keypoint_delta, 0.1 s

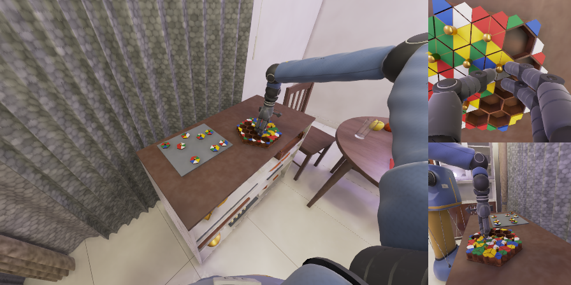R 307 597 770, -3 100 -4, -66 -5 -75, 11, tips 0 -18 176, 15 17 178, -15 13 176. Base. Head -10 42. Camera 662, 0 67 74, 100 0 0

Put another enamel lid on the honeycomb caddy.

R488478500503500504497499497t500500500i500500500m500503502 B500500500
